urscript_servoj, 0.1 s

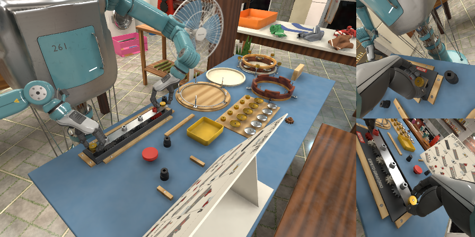R joints 25 46 -60 134 14 -73 46, 341 -123 54, 0 0 -100, 90 44 0, 29, tips 15 25 124, 23 68 126, 6 69 126. L joints 43 53 -57 103 96 -79 -83, 345 217 54, 0 0 -100, 51 86 0, 35, tips 17 -20 124, 23 -69 125, 6 -70 126. Torso joints 355. Base. Camera 883 -347 560, -50 62 -60, 77 63 1
servoj([0.4440, 0.8004, -1.0422, 2.3412, 0.2504, -1.2704, 0.8080]) # right
rq_move(177) # right
set_thumb([0.015, 0.025, 0.124]) # right
set_index([0.023, 0.068, 0.126]) # right
set_middle([0.006, 0.069, 0.126]) # right
servoj([0.7588, 0.9215, -0.9969, 1.7927, 1.6803, -1.3867, -1.4547]) # left
rq_move(163) # left
set_thumb([0.017, -0.020, 0.124]) # left
set_index([0.023, -0.069, 0.125]) # left
set_middle([0.006, -0.070, 0.126]) # left
set_torso([0.355])
set_base([0.000, 0.000, 0.0000])

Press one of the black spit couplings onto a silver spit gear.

servoj([0.4440, 0.8009, -1.0422, 2.3410, 0.2506, -1.2696, 0.8080]) # right
set_thumb([0.014, 0.025, 0.124]) # right
set_index([0.024, 0.068, 0.126]) # right
servoj([0.7598, 0.9227, -0.9959, 1.7942, 1.6814, -1.3879, -1.4531]) # left
rq_move(176) # left
set_thumb([0.016, -0.024, 0.124]) # left
set_index([0.024, -0.069, 0.125]) # left
set_middle([0.006, -0.069, 0.126]) # left
set_base([0.000, 0.000, -0.0002])
